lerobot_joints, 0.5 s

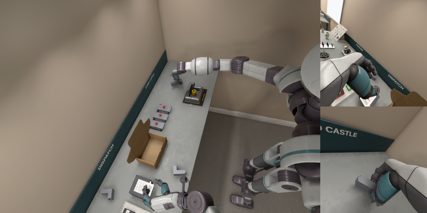R joints 64 48 -57 63 37 -71 69, 822 -574 78, -3 5 -100, 61 -79 -6, 19, tips 22 38 153, 34 77 154, 10 77 155. L joints 48 94 -50 132 22 -50 149, 608 435 367, 71 -44 -55, -53 -85 0, 36, tips 22 -30 153, 34 -86 154, 9 -86 154. Torso joints 565. Base. Camera 370 550 1204, 35 -54 -77, -92 -35 -17
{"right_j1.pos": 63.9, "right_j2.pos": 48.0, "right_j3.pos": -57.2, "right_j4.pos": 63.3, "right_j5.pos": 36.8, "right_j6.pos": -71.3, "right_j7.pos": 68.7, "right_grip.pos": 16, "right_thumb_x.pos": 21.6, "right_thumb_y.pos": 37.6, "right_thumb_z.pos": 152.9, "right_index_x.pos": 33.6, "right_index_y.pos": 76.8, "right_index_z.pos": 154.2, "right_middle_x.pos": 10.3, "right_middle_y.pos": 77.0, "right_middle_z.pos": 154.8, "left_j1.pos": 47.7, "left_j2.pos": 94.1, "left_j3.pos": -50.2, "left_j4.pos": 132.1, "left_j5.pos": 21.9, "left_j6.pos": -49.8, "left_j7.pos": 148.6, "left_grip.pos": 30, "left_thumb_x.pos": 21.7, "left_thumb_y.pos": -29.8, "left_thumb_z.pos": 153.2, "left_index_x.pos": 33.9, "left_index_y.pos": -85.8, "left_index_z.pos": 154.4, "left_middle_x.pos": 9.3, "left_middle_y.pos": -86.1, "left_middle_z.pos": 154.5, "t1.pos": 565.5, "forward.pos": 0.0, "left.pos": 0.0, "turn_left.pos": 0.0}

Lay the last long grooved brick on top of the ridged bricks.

{"right_j1.pos": 65.4, "right_j2.pos": 53.1, "right_j3.pos": -57.1, "right_j4.pos": 68.1, "right_j5.pos": 46.3, "right_j6.pos": -64.8, "right_j7.pos": 48.9, "right_grip.pos": 3, "right_thumb_x.pos": 25.4, "right_thumb_y.pos": 70.2, "right_thumb_z.pos": 140.2, "right_index_x.pos": 31.2, "right_index_y.pos": 60.9, "right_index_z.pos": 148.5, "right_middle_x.pos": 8.2, "right_middle_y.pos": 58.8, "right_middle_z.pos": 146.6, "left_j1.pos": 47.7, "left_j2.pos": 94.5, "left_j3.pos": -50.3, "left_j4.pos": 132.2, "left_j5.pos": 21.8, "left_j6.pos": -49.5, "left_j7.pos": 148.9, "left_grip.pos": 30, "left_thumb_x.pos": 21.8, "left_thumb_y.pos": -29.9, "left_thumb_z.pos": 153.2, "left_index_x.pos": 33.9, "left_index_y.pos": -86.5, "left_index_z.pos": 154.4, "left_middle_x.pos": 9.3, "left_middle_y.pos": -86.1, "left_middle_z.pos": 154.5, "t1.pos": 565.0, "forward.pos": -0.1, "left.pos": 0.0, "turn_left.pos": 0.0}
